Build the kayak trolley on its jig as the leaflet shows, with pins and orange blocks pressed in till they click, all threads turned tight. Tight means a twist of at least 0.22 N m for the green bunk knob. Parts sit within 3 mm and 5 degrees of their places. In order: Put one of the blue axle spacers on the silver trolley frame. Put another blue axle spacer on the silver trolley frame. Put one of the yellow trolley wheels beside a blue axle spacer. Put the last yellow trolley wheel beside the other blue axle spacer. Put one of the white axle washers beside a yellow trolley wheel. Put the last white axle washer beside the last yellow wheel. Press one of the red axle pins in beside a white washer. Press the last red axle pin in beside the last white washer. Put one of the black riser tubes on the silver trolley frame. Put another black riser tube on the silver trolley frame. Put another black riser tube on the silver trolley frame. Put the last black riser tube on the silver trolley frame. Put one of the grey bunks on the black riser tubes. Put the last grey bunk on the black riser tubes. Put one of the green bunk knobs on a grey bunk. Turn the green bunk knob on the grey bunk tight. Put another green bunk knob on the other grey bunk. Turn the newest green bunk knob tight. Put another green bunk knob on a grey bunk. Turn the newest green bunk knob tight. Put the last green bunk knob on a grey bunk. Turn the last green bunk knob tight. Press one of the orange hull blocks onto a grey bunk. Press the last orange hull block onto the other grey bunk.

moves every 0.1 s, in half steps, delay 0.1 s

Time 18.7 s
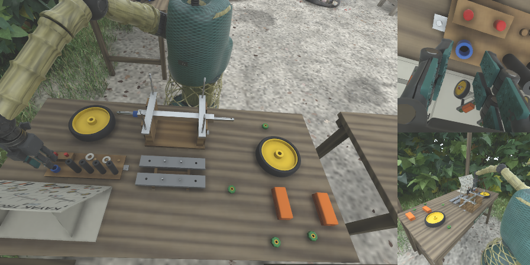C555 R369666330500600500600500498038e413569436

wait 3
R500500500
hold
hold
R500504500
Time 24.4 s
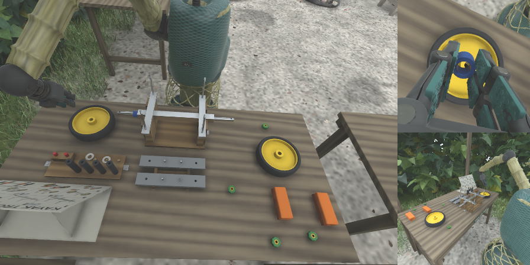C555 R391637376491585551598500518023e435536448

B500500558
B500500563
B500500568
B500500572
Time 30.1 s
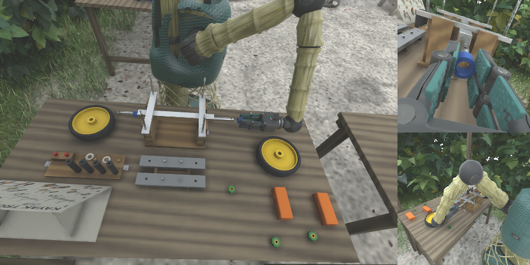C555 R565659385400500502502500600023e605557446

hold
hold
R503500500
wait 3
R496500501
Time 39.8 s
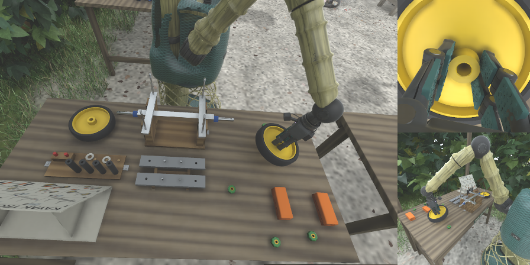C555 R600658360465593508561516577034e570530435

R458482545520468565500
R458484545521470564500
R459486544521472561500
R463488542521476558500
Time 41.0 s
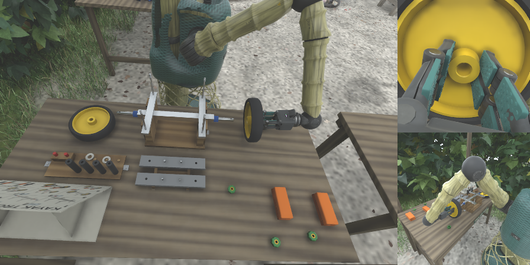C555 R578654383400507502502504600034e604555447

R469514509506498511500
R470514504
R473512501
R482508501
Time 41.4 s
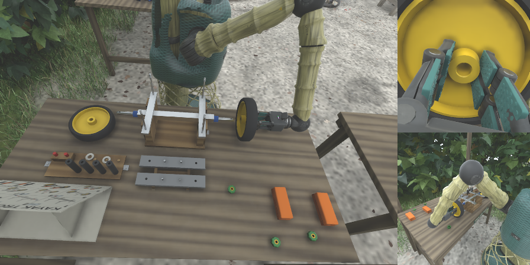C555 R572658385400500501501500600034e605557446

R490504501
R496502501
hold
R499498501500500503500
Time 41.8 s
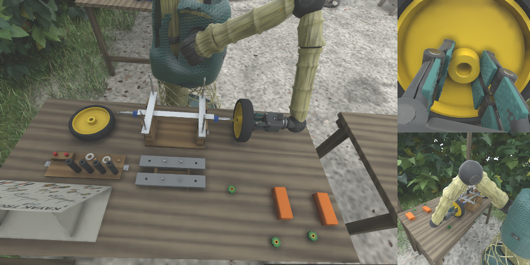C555 R570659385400500501501500600034e605557445

hold
hold
R499498501
R496496501
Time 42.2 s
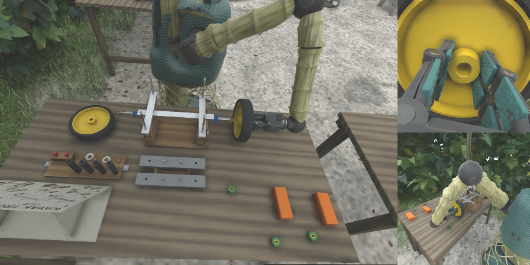C555 R570659385400500501501500600034e606557445

R490496501
R484498501e494496492
R482498501500502503500
R482498501
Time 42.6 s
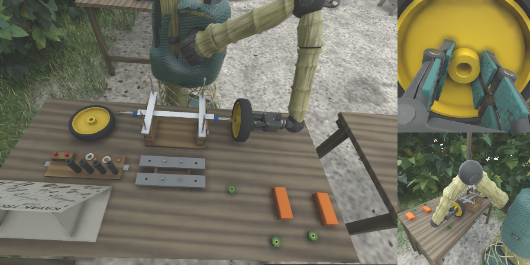C555 R567659385400499501501500600034e605557444

R479496501
R476496501
R473498501
R473498501
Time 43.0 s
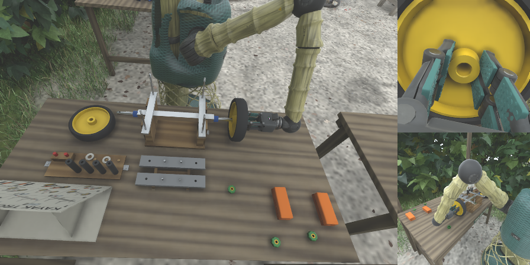C555 R562659385400499502502500600034e604556443

R473496501
R473496501
R473498501
R473498501
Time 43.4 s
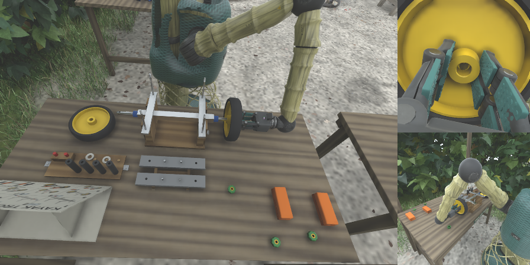C555 R555659385400499502502500600034e602554443

R473498501
R475496500
R477496500
R480498500
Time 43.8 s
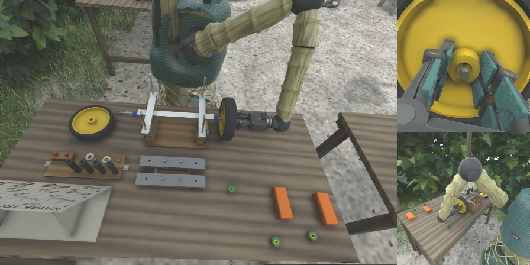C555 R551659385400499502502500600034e601553442

R484498501
R490498501
R496498501
hold
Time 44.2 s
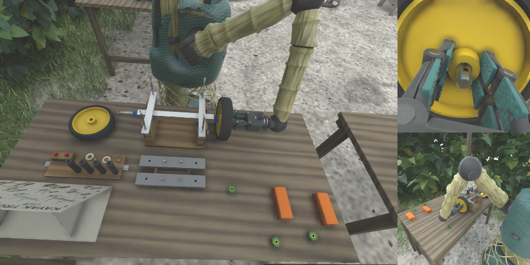C555 R548659385400499502502500600034e601553441

R499496501
hold
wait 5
R499498501500500500518
hold
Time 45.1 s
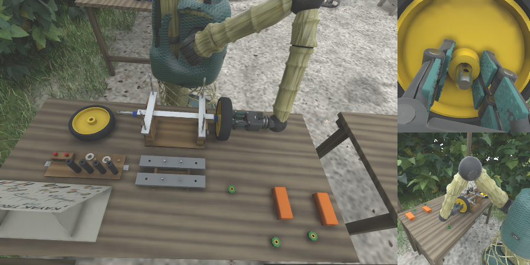C555 R547659385400499502502500600039e601553441

R501500501
hold
hold
hold
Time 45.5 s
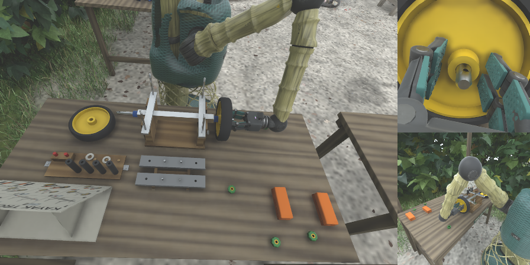C555 R548659385400499502502500600052e601553441

R507496501
R517492500
R533488501
R545482500499500499500
R548466497494500494500
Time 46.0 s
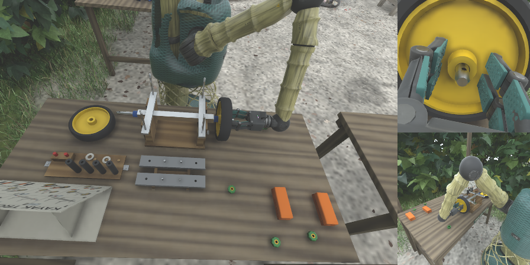C555 R553657385400499502502500600052e601552444

R541448493490502487500
R527426490484504479500
R514410483477506472500
R500392480472508463500e407404548
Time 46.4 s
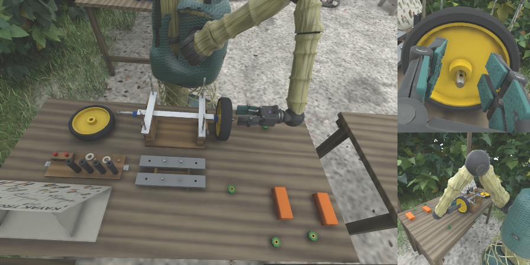C555 R561644383401512503505509599052e592540453

R493378479469510458500e388400555
R489378477469510458500e390412560
R490392479472508463500e402432555
R493422484477506475500e431456541
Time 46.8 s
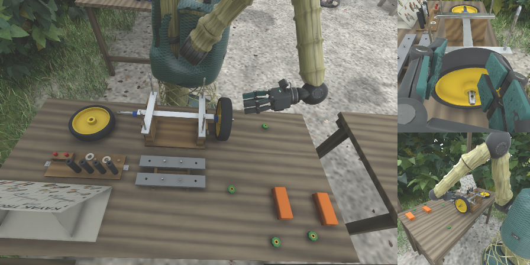C555 R559619378409542504518529594052e569521465

R496452490487504484500
R500478494494502494500
hold
hold
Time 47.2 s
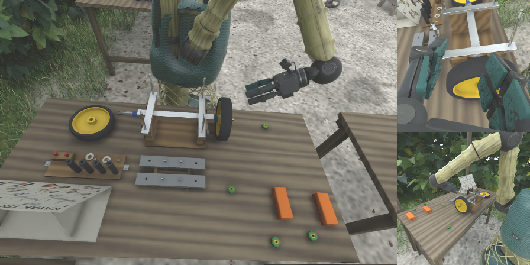C555 R558609376414552502524535591052e563517468

hold
hold
hold
B500500498
B500500490
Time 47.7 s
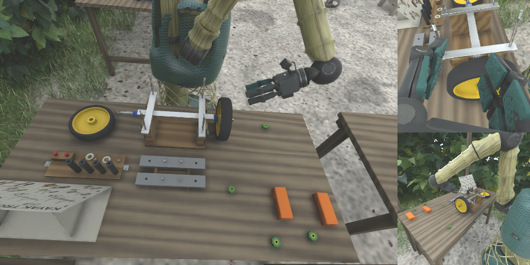C555 R558610376414551502523535591052e563517468

B500500480
R497500500 B500500469
R497500500 B500500459
R497500500 B500500450
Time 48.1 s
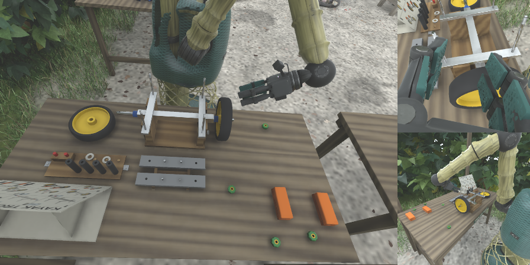C555 R543610373415551510531535588052e557517464

R497500500 B500500442
B500500435
B500500430
R499498501 B500500425
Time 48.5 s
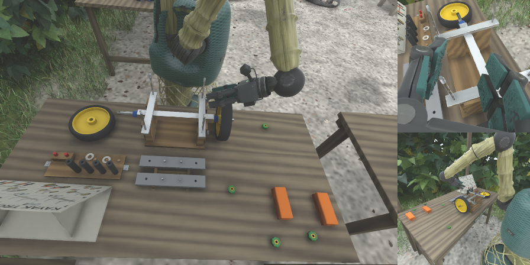C555 R516610369417551524545535582052e542517456

B500500422
B500500420
R499500501 B500500421
B500500423
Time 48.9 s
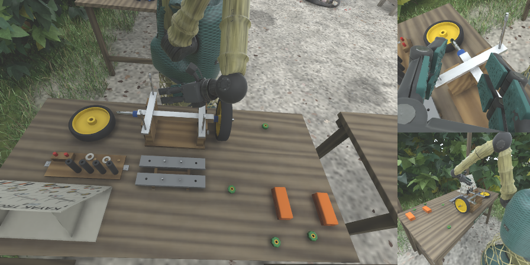C555 R475610373425551543563535569052e521517451

B500500426
B500500430
B500500436
R503498500 B500500444
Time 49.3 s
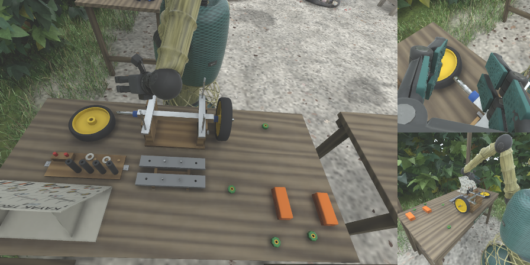C555 R440610384437551558577535553052e502517450

B500500452
B500500461
R503500500 B500500471
B500500482
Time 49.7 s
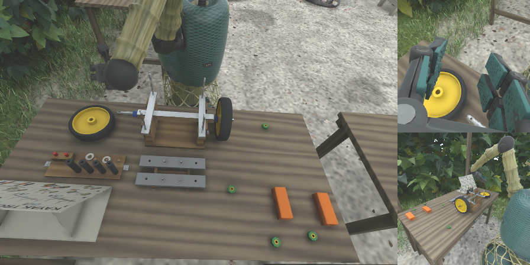C555 R419610395445551566584535542052e492517452

R504500499 B500500492
R504498499
hold
hold
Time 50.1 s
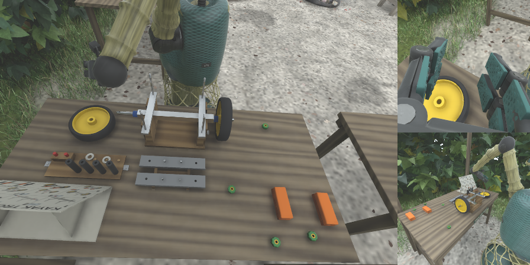C555 R417610397447551567585535540052e491517452

R500500500
hold
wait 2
R494508500493506499500
R486522497484516499500
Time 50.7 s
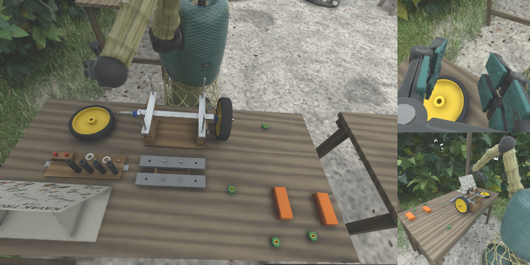C555 R416610397448553567585536538052e490517452

R472542494470530496500
R459560490456542496500
R450570490446550494500
R448576487442554493500
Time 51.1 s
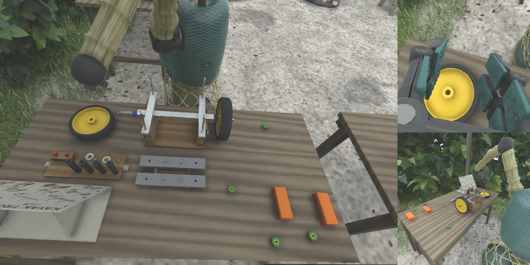C555 R408623395469573561592539500052e479517448

R446578486441556492500e445494496
R446578486439556493500e455496500
R450574484442554496500e459498501
R450570487446550494500e458498503
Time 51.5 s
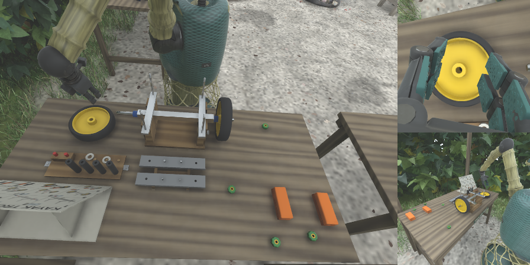C555 R397640392492595532582524448052e468517447

R458568489453542496500e446494509
R466562492460532497500e438492514
R476556496472522497500e442496510
R486550497482516499500e451502501
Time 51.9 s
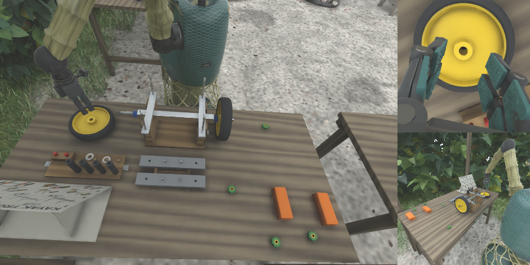C555 R388655390500600503565502424052e455516448

R494542497e466506494
R500534500496502501500
R501524501
R501514501
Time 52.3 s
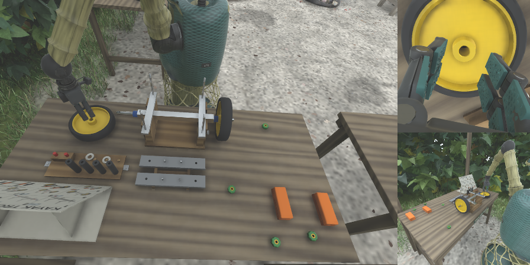C555 R387662390500600500563500422052e450517447

R503506500
hold
hold
hold
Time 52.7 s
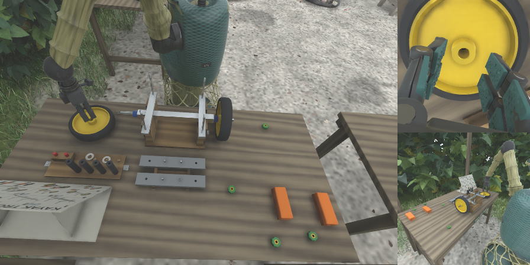C555 R388663390500600500563500422052e449518446

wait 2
R500504500
R499510501
R499522501
R501530501
